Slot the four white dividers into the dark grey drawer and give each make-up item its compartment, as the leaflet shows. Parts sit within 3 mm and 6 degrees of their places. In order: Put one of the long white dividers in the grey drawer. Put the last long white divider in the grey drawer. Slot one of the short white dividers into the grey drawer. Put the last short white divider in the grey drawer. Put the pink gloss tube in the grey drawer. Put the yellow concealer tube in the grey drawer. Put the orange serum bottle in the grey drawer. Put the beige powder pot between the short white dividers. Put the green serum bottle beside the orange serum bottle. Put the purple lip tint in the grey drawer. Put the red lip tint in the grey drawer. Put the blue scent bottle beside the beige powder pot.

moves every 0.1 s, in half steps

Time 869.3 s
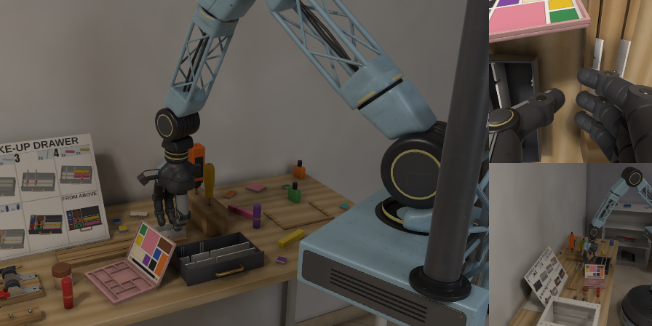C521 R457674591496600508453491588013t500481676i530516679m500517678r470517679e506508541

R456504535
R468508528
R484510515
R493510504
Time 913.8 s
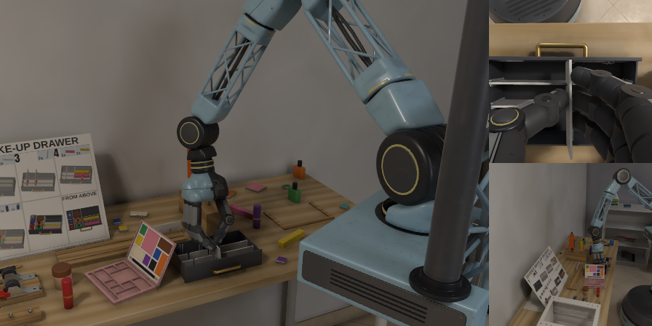C521 R483679573514596474409502458000t500487675i530508678m500509677r470509678e533515576

R500500503
hold
R497502503
hold
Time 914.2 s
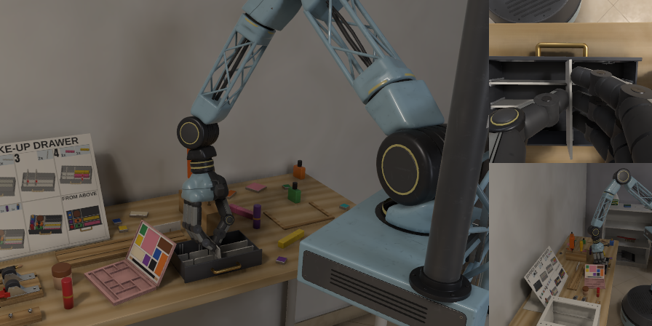C521 R483680573514596474410502457000t500487675i530508678m500509677r470509678e533515576

hold
hold
R500502503
hold
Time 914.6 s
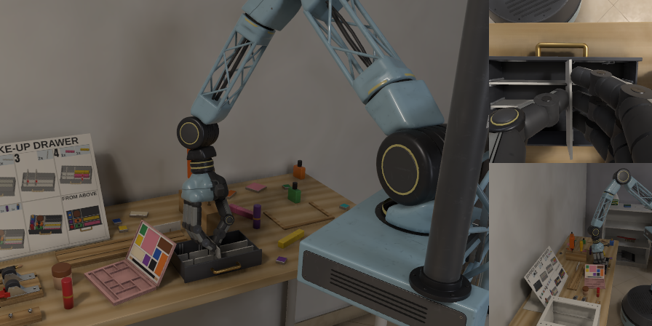C521 R483680573514596474410502457000t500487675i530508678m500509677r470509678e532515576

R502502504
Rt500508497i500492496
hold
hold
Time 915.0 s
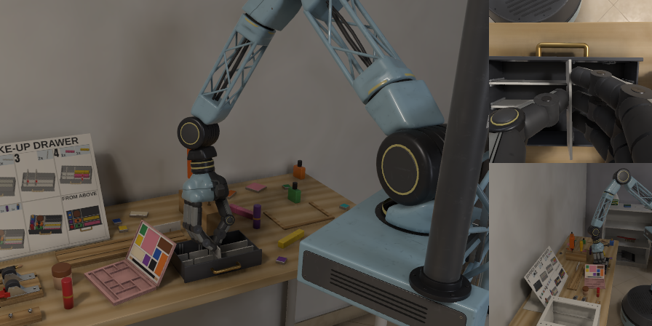C521 R483680573514596474410502457000t500487675i530508678m500509677r470509678e533515576

R499502501
hold
R499504501
R499508501
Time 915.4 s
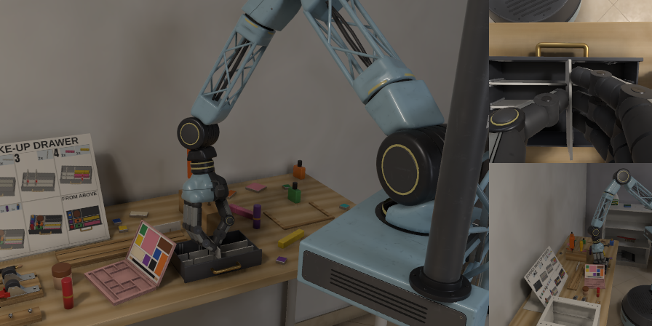C521 R483680573514596475410502457000t500487675i530508678m500509677r470509678e532515576

R499512504
R499514504
R499514504
R499498501
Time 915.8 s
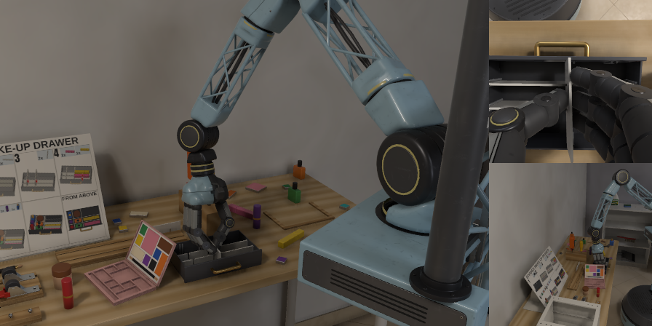C521 R483682573514596474409502458000t500487676i530507678m500508677r470509678e532517577

hold
hold
hold
hold
hold
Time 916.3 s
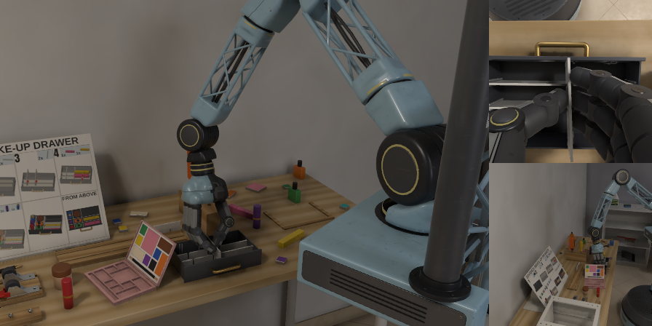C521 R483681574514596474409502458000t500487676i530507677m500508677r470509678e532516576

R500492500
R500486500
R500482500t500510497i500494498m500496499
R500482500
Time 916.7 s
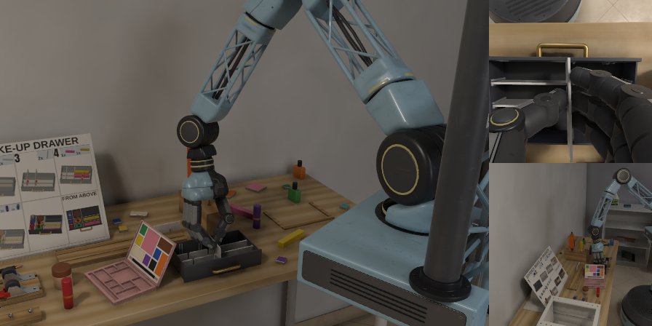C521 R483678574514596474409502458000t500487676i530507678m500509677r470509678e533515575

R500484500
R500488500
hold
R500500500
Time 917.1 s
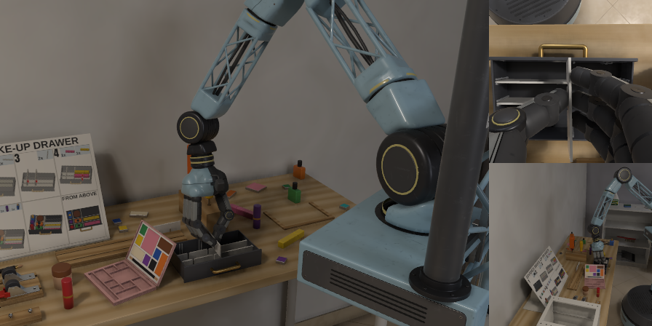C521 R483676574514596474409502458000t500487676i530508678m500509677r470510678e534513574

hold
hold
hold
R499502501493500502500
R497502503486502503500
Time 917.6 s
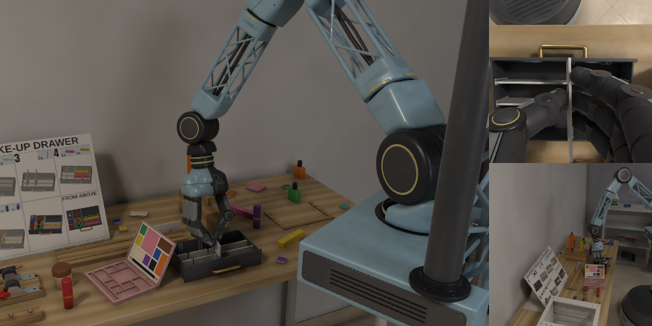C521 R483677574513595473410501457000t500487676i530508678m500509677r470510678e535514576

R500502506482502505500
R499502504483502506500
R499502501485502505500
R500502503489502503500
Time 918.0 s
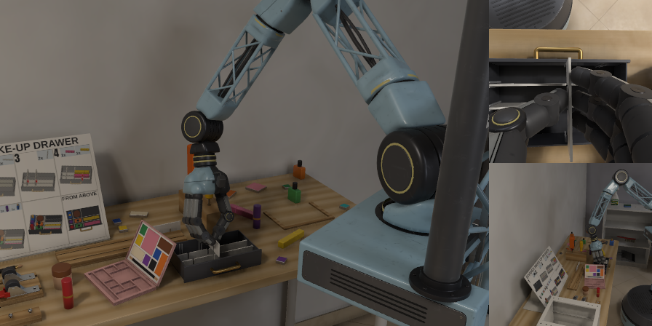C521 R482677574510592461409492459000t500487676i530508678m500509677r470510678e541519584

R500500503493502502500
R500500500
hold
hold
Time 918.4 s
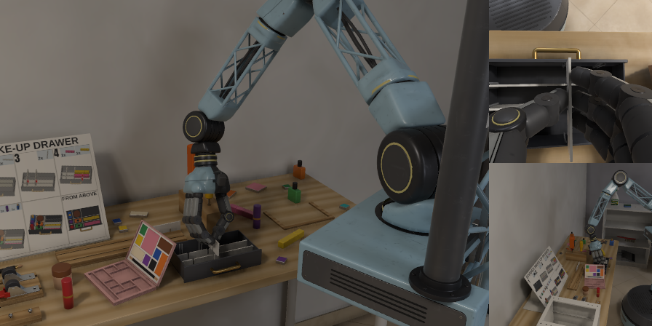C521 R482677574509591458409491460000t500487676i530508678m500509677r470510678e542521586

hold
R501502499
R501506499
R501506499
R500506500
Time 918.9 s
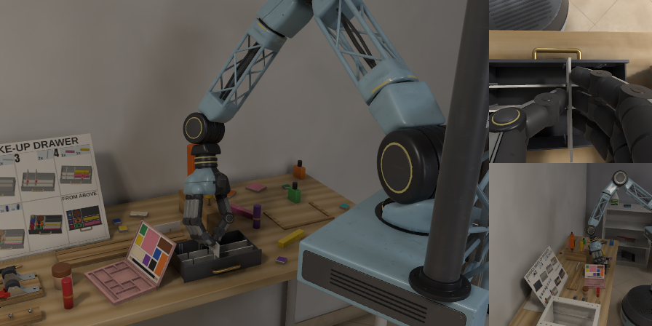C521 R482678574509591458409491460000t500487676i530508678m500509677r470510678e542521586

R500504500
R500504500
R500504500
R500504500
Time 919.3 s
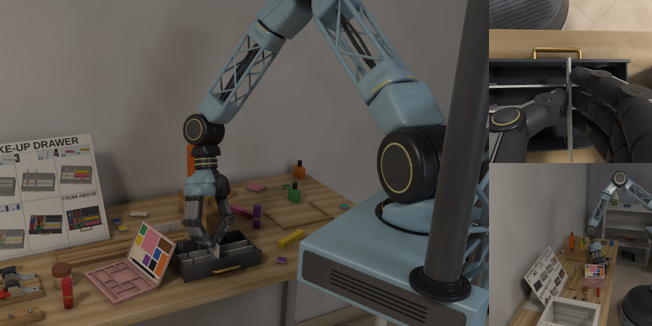C521 R482679574509591458409491460000t500487676i530508678m500509677r470510678e541522586

R500504500
R500506500
hold
R500504500
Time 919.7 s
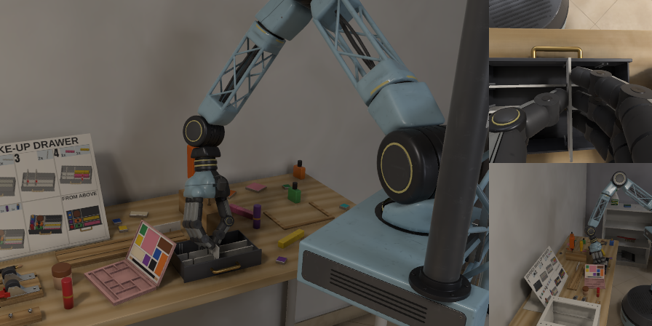C521 R482680574509591458409491460000t500487676i530508678m500509677r470510678e541523587

R500508500
R500510500
R500512500
R500510500
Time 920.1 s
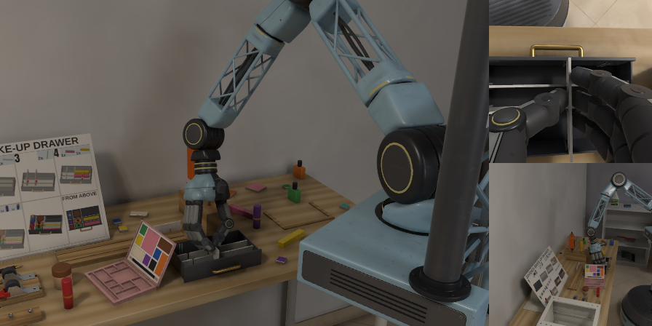C521 R482682574509591458409491460000t500487676i530508678m500509677r470510678e540524587

R500510500
R500510500
Rt500510495i500494497
R500502500
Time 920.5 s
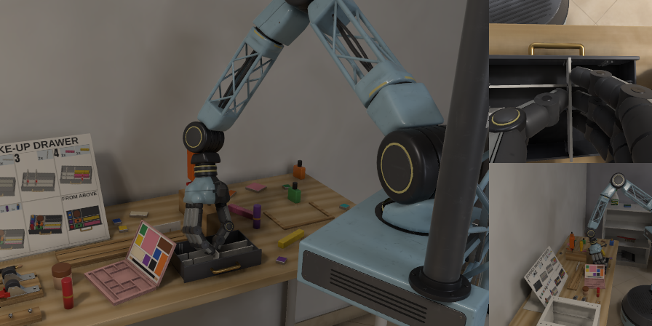C521 R482684574509591458409491460000t500487676i530508678m500509677r470510678e540525588

hold
hold
R507500504
R513500507
